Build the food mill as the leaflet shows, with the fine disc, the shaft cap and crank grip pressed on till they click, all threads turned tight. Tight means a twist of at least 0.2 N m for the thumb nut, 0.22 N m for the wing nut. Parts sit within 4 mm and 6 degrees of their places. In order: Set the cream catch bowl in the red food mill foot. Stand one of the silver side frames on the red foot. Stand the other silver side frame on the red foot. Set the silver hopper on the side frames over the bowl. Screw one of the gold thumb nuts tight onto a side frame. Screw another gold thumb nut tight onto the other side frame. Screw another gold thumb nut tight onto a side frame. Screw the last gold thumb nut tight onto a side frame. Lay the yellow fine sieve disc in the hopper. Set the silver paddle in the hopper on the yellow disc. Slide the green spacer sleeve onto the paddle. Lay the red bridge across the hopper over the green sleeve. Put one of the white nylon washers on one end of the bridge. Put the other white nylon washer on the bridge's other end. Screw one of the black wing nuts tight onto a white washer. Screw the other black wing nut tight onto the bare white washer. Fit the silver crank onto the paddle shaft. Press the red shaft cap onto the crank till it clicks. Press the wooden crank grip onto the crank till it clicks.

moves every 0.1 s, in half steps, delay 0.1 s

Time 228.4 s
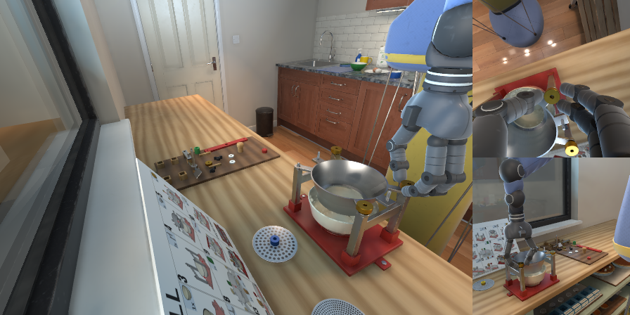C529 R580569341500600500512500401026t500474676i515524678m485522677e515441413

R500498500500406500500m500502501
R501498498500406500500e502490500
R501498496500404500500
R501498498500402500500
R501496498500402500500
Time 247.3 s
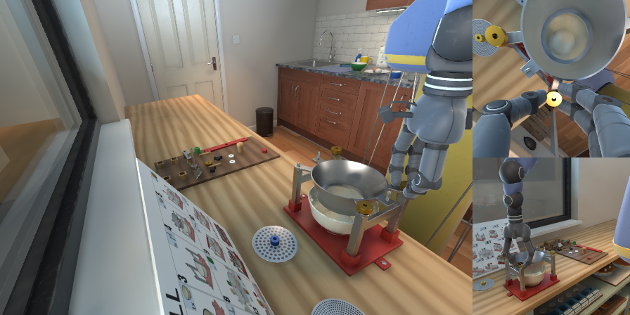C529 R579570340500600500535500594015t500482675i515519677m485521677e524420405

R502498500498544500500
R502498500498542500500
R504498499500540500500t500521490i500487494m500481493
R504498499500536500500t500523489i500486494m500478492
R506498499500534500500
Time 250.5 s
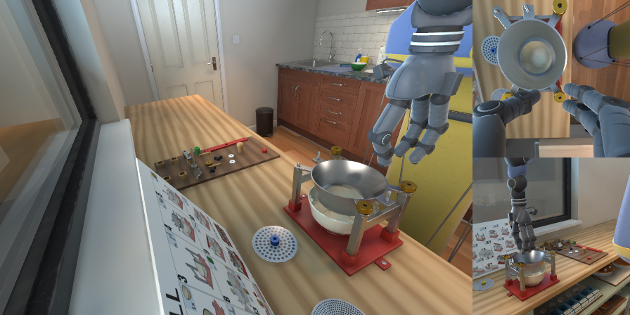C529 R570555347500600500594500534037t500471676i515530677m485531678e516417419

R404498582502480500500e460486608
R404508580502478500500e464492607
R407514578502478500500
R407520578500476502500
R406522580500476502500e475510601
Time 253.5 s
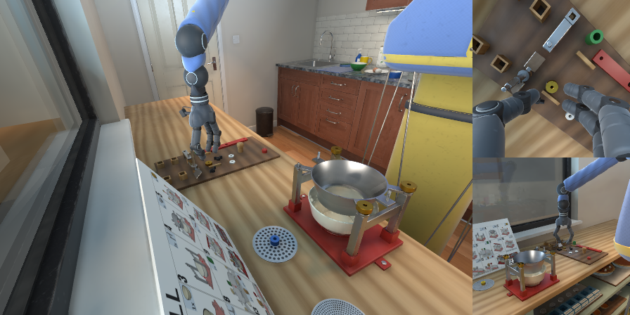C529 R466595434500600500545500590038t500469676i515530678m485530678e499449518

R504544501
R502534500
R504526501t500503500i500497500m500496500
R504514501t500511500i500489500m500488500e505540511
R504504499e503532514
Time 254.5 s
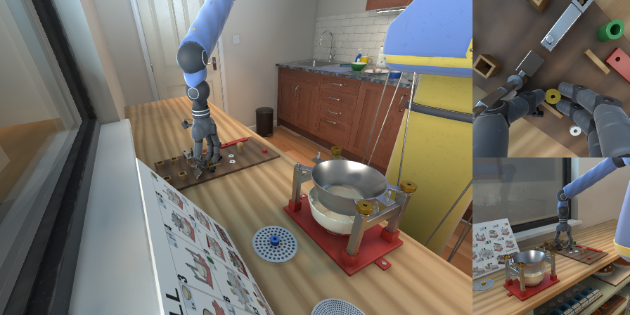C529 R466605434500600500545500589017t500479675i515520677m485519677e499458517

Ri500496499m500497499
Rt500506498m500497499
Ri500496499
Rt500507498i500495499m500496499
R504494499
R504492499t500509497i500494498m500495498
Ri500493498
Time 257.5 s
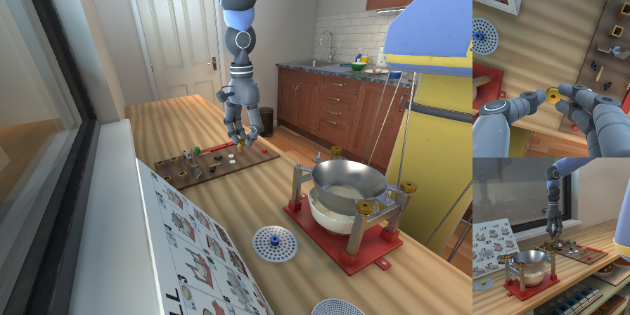C529 R503569403499600499432500573015t500481675i515519677m485517677e497432497

R593468422501420498500e503468409
R591472425500426498500e507470408
R586478430500448500500e508480414
R578486438500468500500e508492422
R559500455500486498500
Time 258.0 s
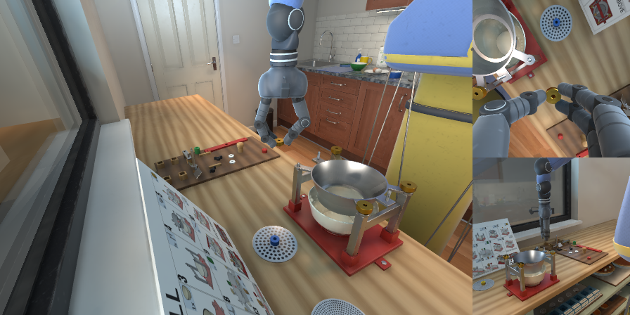C529 R526562383500600500401500515015t500481675i515519677m485517677e498424472

R538508470
R518508488
hold
hold
hold
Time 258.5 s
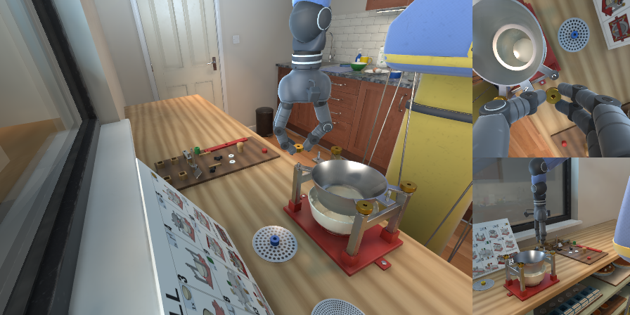C529 R534563376500600500400500509015t500481675i515519677m485517677e499425463

hold
hold
R504498499
R504500499
hold
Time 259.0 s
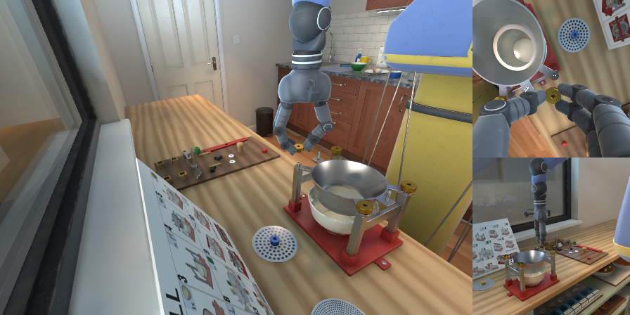C529 R534563376500600500400501509015t500481675i515519677m485517677e499425463

R504498499
hold
hold
R502498491500486500500
R500498482500474500500
R500500473500464502500
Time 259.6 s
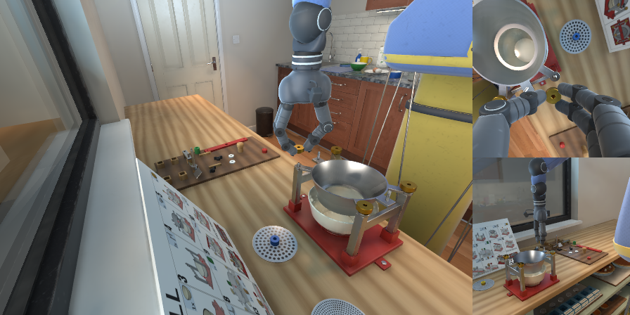C529 R534563375501600500400501503015t500481675i515519677m485517677e499425462

R499502469500460502500
R500508475500468500500
R501512487500480500500
R501508496500490500500
hold
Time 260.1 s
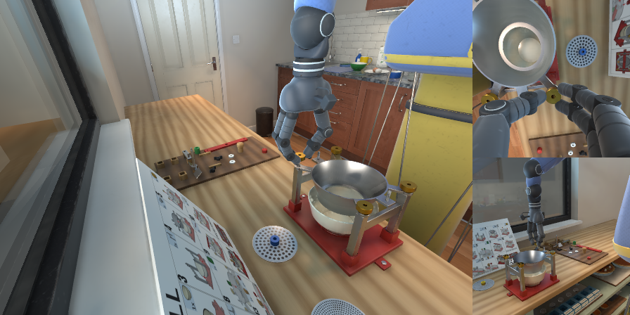C529 R534566370500600500403500477015t500481675i515519677m485517677e501425456

hold
hold
R504498499
R504500499
R502504500
R502504500
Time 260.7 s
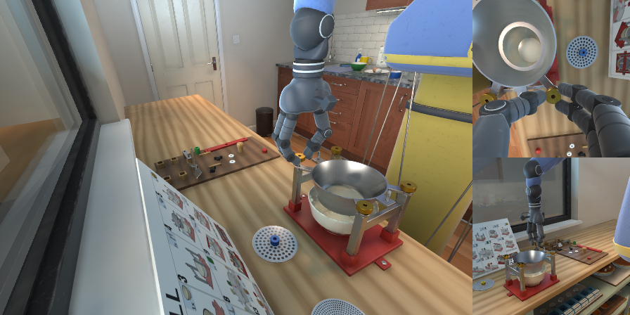C529 R534566370500600500403500476015t500481675i515519677m485517677e501425455

R504504499
R504502499499500502500
R504502499
R504502499
R504504499
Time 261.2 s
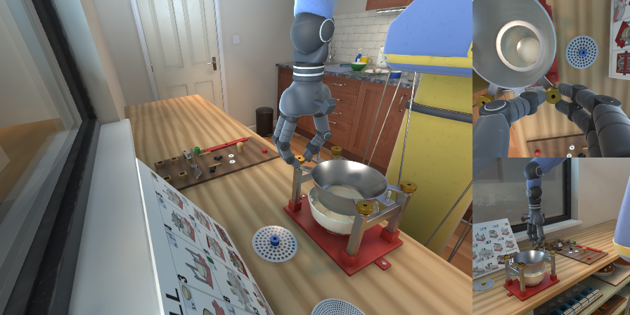C529 R533568370500600500403499476015t500481675i515519677m485517677e500427455

R502504500
R502504500t500508498i500491497
hold
R504496499
hold
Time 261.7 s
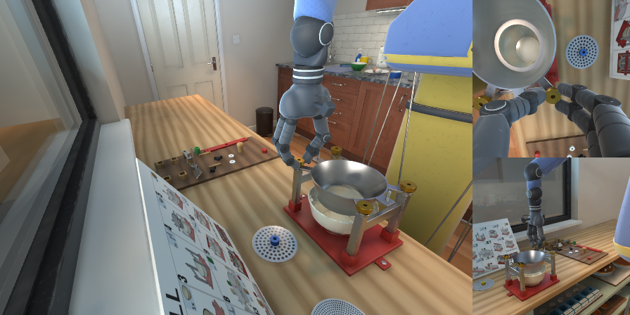C529 R533569370499600500403499476015t500480676i515519677m485517677e500427455

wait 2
R504498499
hold
R503498497500506500500
R505498497500540500500
R505498495500578500500
R503498495500598500500
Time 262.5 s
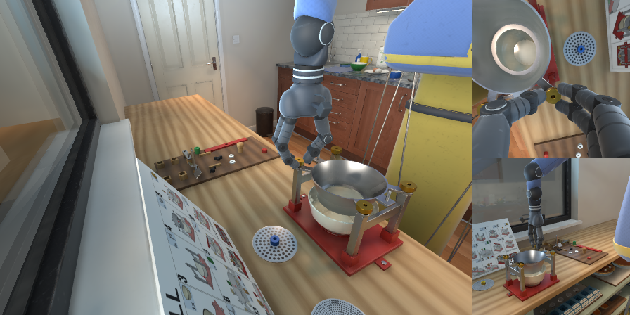C529 R534569370500600500400500494015t500481676i515519677m485518677e500428455

R503498495500604500500e493530512
R503498495500602500500
R501498494500604500500
R501498494500602500500e496528507
R501498496500604502500
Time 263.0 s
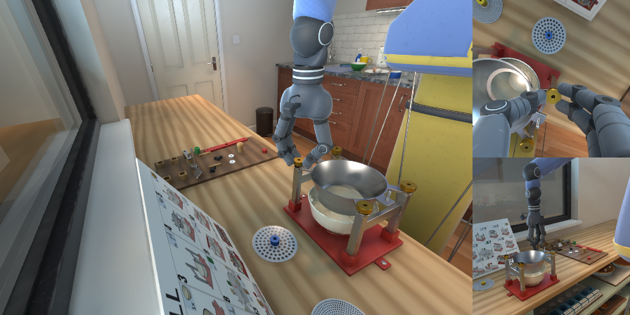C529 R533569369500600500435500576015t500481676i515519677m485518677e498436458

R499498496500602502500
R499498496500602502500
R500498498500602500500e496526511
R500498498498602500500
R500498498500602500500
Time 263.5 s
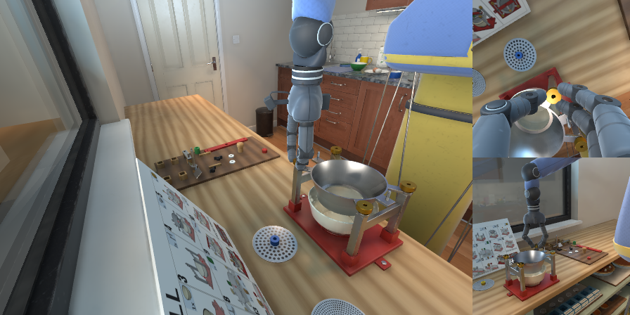C529 R533569369500600500520500598015t500481676i515519677m485518677e497442459

R500498500500602500500
R500498500500602502500e495522514
R500496502500604502500
R500498502500602500500
R502498501500602500500e497522513
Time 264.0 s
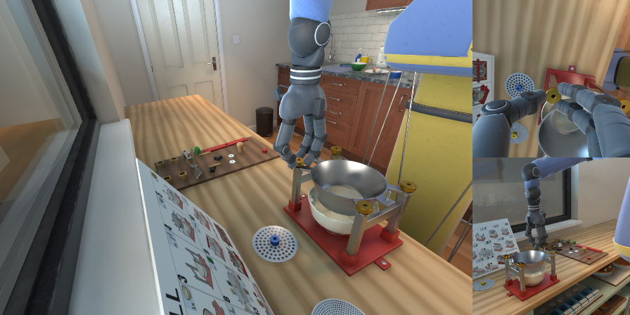C529 R532569369500600500590500543015t500481676i515519677m485518677e497448462

R502496501500602500500
R504498501500602500500
R505498503500602500500
R505496503500600500500e498520511
R506496501500600500500m500496499
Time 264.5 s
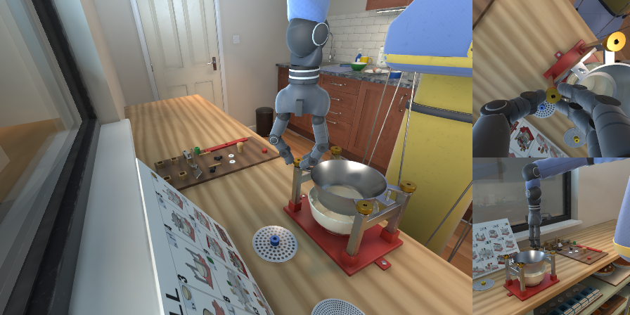C529 R532569370500600500589500455015t500481676i515519677m485517677e496454465

R506496501500600500500
R506498501500596500500e500498500
R506496501500594500500e499474496
R508496500500598500500
R508498500500602500500e499514506
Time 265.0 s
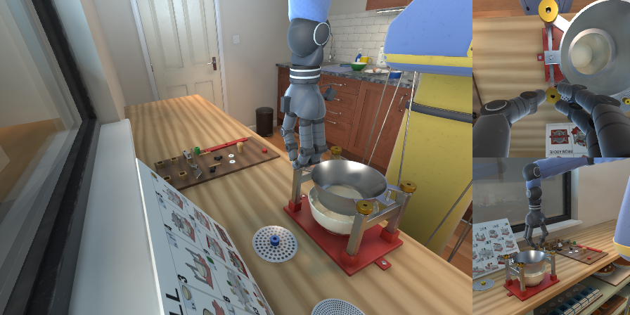C529 R532569370500600500522500403015t500480676i515519677m485517677e496454465

R508496498500602498500e499518506
R507496496500602498500
R507496496500602500500
R507496496500586500500t500506498i500496498m500497499e500516502
R507498496500548500500t500501500i500499500m500499500e500498500
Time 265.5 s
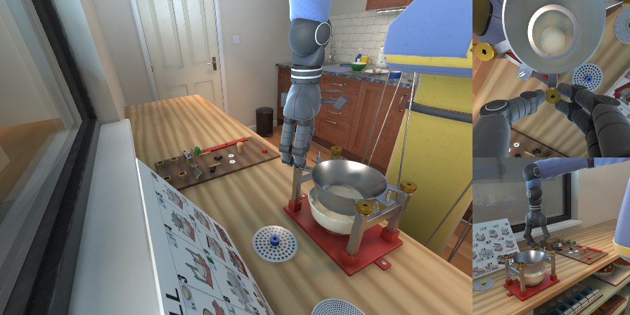C529 R533569371500600500437500422015t500480676i515518677m485517677e496458466

R505498497500500500500t500499500i500501500m500501500e497470495
R503498497500454500500t500497500i500502500m500503500e499462494
R501496498500424500500t500496500i500503500m500504500
R502498501500408500500i500503500
R498494500500402500500t500498500m500502500e497476505
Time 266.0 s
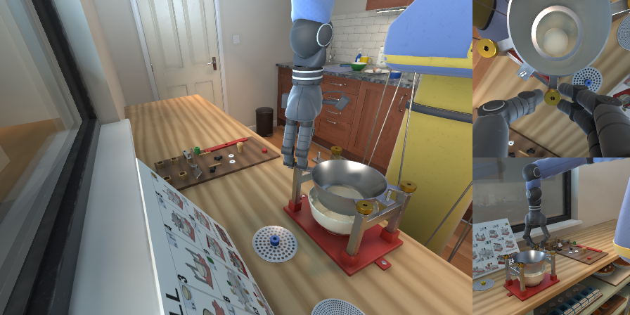C529 R533569370500600500457500410022t500476676i515521677m485521678e496453464

R499498502500400500500i500502500m500503500
R500498500500400500500t500499500
R502500500500400500500t500499500i500502500e501486498
R500496498500402500500t500499500m500501500
R500496498500402500500e501476498
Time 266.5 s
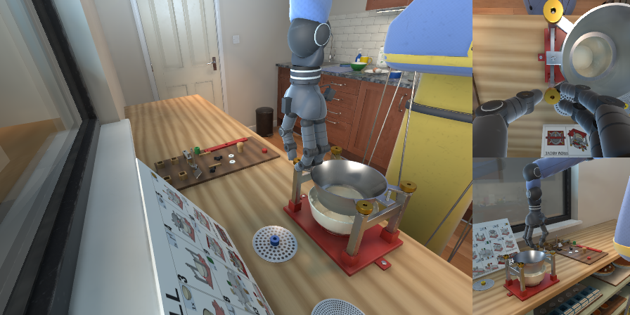C529 R532569370500600500544500410027t500474677i515524677m485524678e497447463

R501496496500400500500
R501498498500400500500
R501498498500400500500e503478493
R501498498500402500500
R503496495500402500500
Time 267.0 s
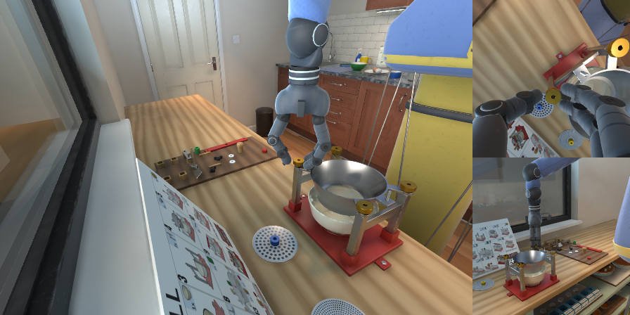C529 R532569370501600500598499479028t500474677i515525677m485525678e497441461

R505498497500402500500
R503496497500404500500
R504498499500406502500
R504498499500404500500
R507498496500400500500
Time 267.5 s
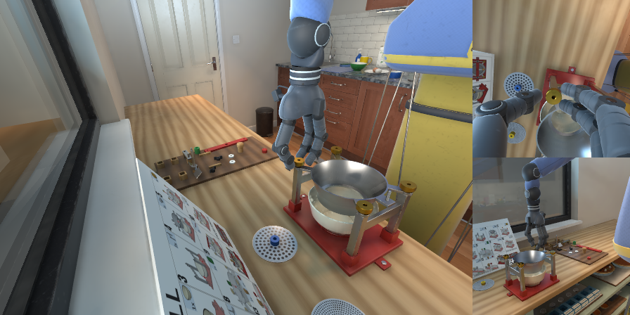C529 R532569369500600501579500561028t500474677i515525677m485525678e498436458

R505496497500398500500
R506496499500394500500e504476493
R506496499500396500500
R506498501500396500500e506474490
R506498501500396500500
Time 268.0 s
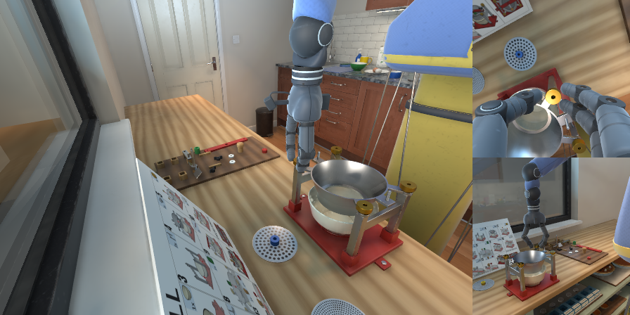C529 R533569369500600501498499600028t500474677i515525677m485525678e500430455

R504498501500396500500e506472492
R504498501500396500500
R505496503500396500500
R507498503500394500500e508472490
R505498503500396500500
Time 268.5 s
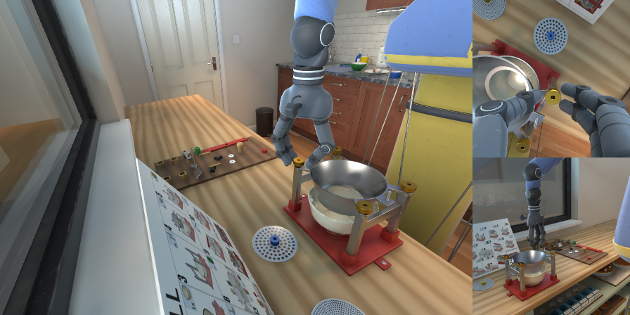C529 R533569369499600500418500558028t500474677i515525677m485525678e502423452

R502496501500396500500
R503498503502400500500t500503500i500498500m500498500e510474489
R500496502500426500500t500505500i500496500m500496500
R504496499500458500500t500505500
R502498500500484500500t500505500i500496500m500496500
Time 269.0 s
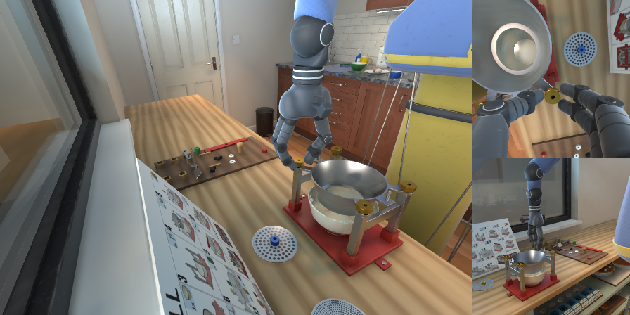C529 R533569370500600500402499482022t500477677i515522677m485522678e505415448

R504498499t500501500i500496501m500496501
R502498500500500500500t500499500
Rt500503499i500500499m500500499
R504498499500504500500t500508497i500497498m500497498
R504498499500536500500t500513495i500494497m500494497
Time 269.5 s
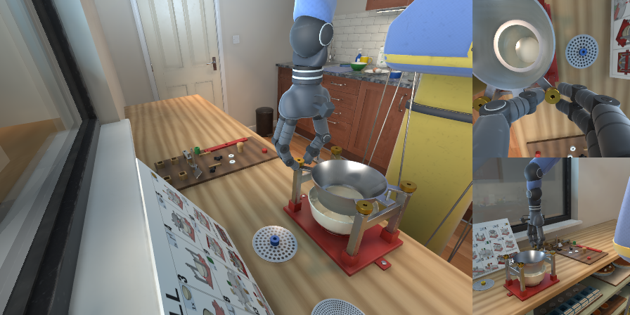C529 R533569370500600500403500478018t500478677i515520678m485519678e505415448

R503496497500574500500t500512496i500493498m500493498e491520513
R501496496500596500500i500492497
R501496496500602500500
R501496496500602502500
R501496496500602502500e489534513
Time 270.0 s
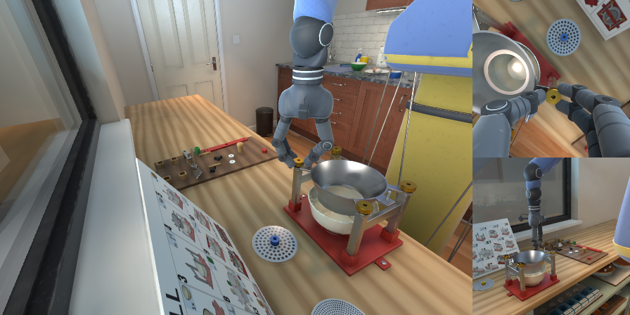C529 R533569369500600500412500547015t500480676i515519677m485518677e503420451

R501496496500602500500
R500496498500602500500e491528514
R500496498500602502500
R500496498500602502500
R500496498500602500500e492530516
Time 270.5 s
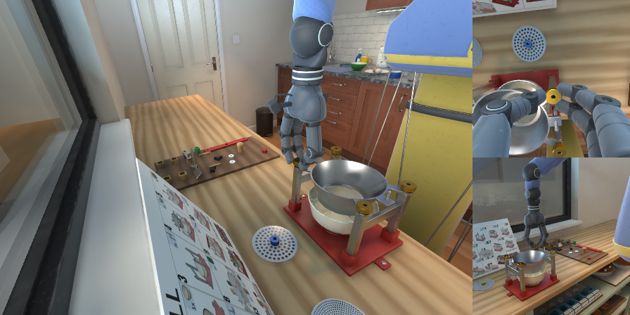C529 R533569369500600500483500599015t500481676i515519677m485518678e501428454

R500496500500600500500
R500496500500600502500
R500496502500602502500e493530514
R502496501500602502500
R502496501500602500500
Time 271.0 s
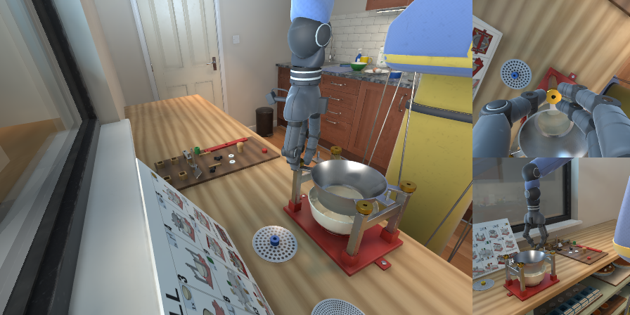C529 R532569369500600500568500574015t500481676i515519677m485518678e499435457

R502496501500602500500e495526514
R502496501500602500500
R504496501500602500500
R504496501500602500500e495526515
R504496501500600500500
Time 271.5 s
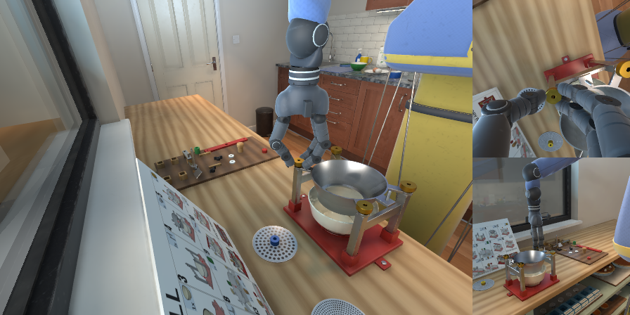C529 R532569370501600500600499491015t500481676i515519677m485518678e497442461

R506496501500600500500
R506494501500600500500e499524506
R506496501500602500500
R506496499500602500500
R508496500500602500500
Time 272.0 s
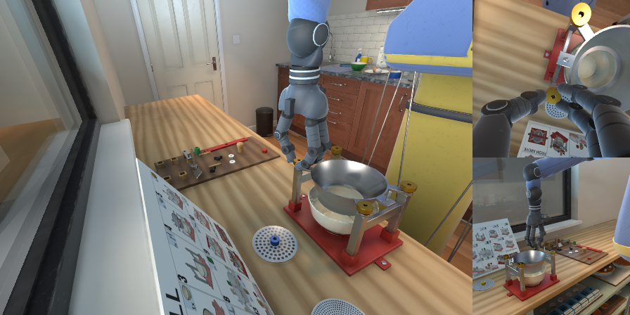C529 R532569370500600500554499416015t500481676i515519677m485518678e496448464

R508496498500602500500
R508496498500602500500
R507496496500602500500
R507496496500602500500e500508500
R507494494500602500500e500504500
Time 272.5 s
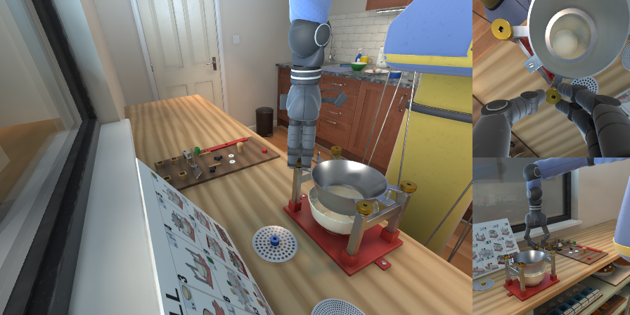C529 R533569371500600500466500406015t500481677i515519677m485518678e496456466

R507494494500582500500t500506498i500496499m500496499e500504500
R505496497500542500500t500501500i500499500m500499500e500498500
R503496497500494500500t500499500i500501500m500501500e499466496
R503496497500450500500t500498500i500503500m500502500e499458496
R504496499500422500500t500497500i500504500m500504500
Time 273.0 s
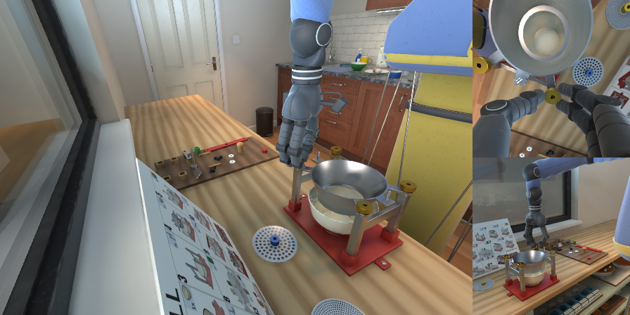C529 R533569370500600500434500425018t500479677i515520677m485519678e496453464

R502496500500408500500t500495499i500505500m500505499e500476500
R500498502500402500500i500502500
R499498502500402500500i500501500m500503500
R499500502500402500500t500499500i500501500e500482502
R500496498500400500500
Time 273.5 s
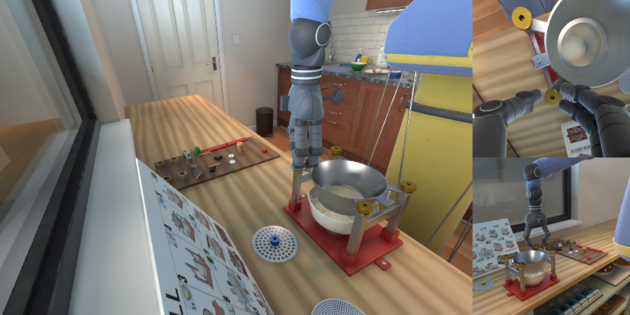C529 R533569370500600500511500401028t500473676i515524677m485525678e497446463

R500496498500400500500
R501498498500400500500e504478491
R501498498500400500500
R501496496500402500500
R503498497500406500500
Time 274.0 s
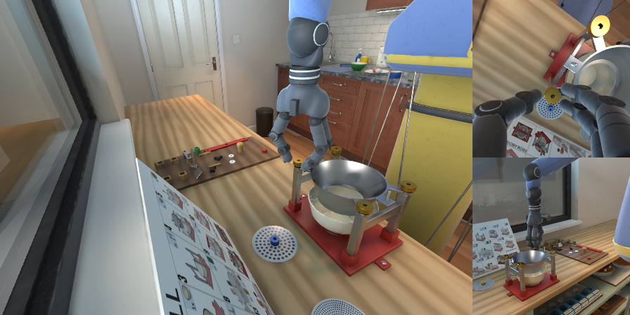C529 R532569370501600500585499447029t500473676i515525678m485525678e498439461

R501496498500408500500
R501496498500406502500
R503498497500402500500
R505498497500398500500
R505498497500398500500
